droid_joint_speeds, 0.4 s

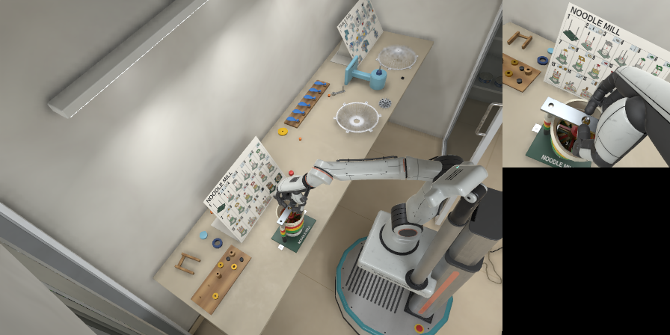R joints -21 -17 117 -19 53 19, 504 194 196, -5 24 -97, 99 -8 -7, 10, tips 24 44 155, 25 87 157, 9 64 89, -14 60 80, -31 59 72. Torso joints 408. Base. Camera 88 814 1527, 41 -44 -80, -85 -50 -16

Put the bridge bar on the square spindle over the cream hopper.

[0.00, 0.01, 0.03, 0.01, -0.04, 0.02, 1.00, 0.000, 0.000, 0.000, 0.000, 0.000, 0.000, 0.000, 0.000, 0.000, 0.000, 0.000, 0.000, 0.000, 0.000, 0.000, 0.000, 0.000, 0.000, 0.000]
